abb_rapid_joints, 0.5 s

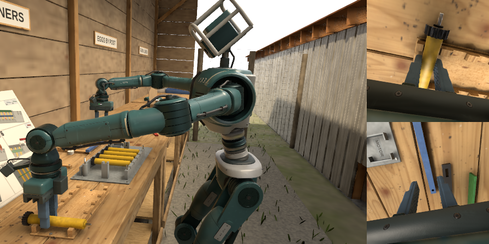R joints 94 37 -100 60 -81 83 -64, 593 -293 103, 1 5 -100, 100 -7 0, 34. L joints 84 55 -97 57 -86 77 -6, 534 486 31, 0 0 -100, -13 -99 0, 22. Torso joints 412. Base. Camera 254 1105 421, -6 -98 -20, -100 5 6
T_ROB_R: MoveAbsJ [93.5,37.1,-100.5,60.3,-80.7,82.7,-63.7], vmax, fine, tool0;
T_ROB_R: g_MoveTo 33.8;
T_ROB_L: MoveAbsJ [83.7,55.4,-97.5,56.8,-85.8,77.5,-6.5], vmax, fine, tool0;
T_ROB_L: g_MoveTo 22.5;
Set_torso [411.7];
Set_base [0.0,0.0,0.0];

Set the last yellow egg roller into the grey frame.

T_ROB_L: MoveAbsJ [88.3,57.1,-96.6,60.2,-86.6,82.6,-4.7], vmax, fine, tool0;
T_ROB_L: g_MoveTo 0.3;
Set_base [-0.1,0.2,0.0];
